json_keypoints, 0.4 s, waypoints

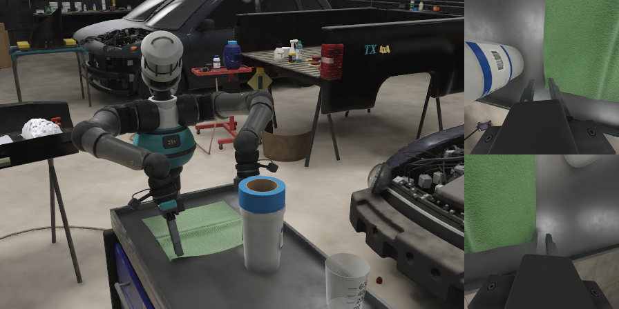R 585 -168 1150, 31 9 -94, 94 -14 30, 16. L 576 56 1165, 30 -8 -95, -95 -11 -29, 28. Camera 1621 -517 1828, -84 41 -36, 44 90 -1
{"right": {"points": [547.7, -178.9, 1263.3, 568.3, -165.6, 1144.4, 602.6, -170.5, 1155.4]}, "left": {"points": [540.0, 65.0, 1279.1, 553.4, 53.2, 1158.0, 599.2, 58.6, 1172.2]}}

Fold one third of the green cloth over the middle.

{"right": {"points": [537.2, -179.2, 1263.8, 562.2, -160.2, 1146.3, 594.1, -180.9, 1156.4]}, "left": {"points": [470.9, -10.4, 1276.9, 480.0, -24.6, 1155.7, 520.5, -0.3, 1165.5]}}
